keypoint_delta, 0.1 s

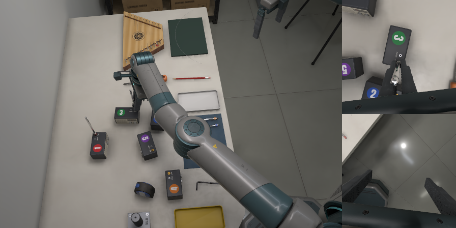R 363 914 945, 0 100 0, 77 0 64, 128. L -188 1056 659, -22 97 -8, -34 0 94, 9. Camera 1126, -4 86 51, 100 4 0

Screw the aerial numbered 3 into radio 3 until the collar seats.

R500500500500500500500500500 L502504492505500505490500520
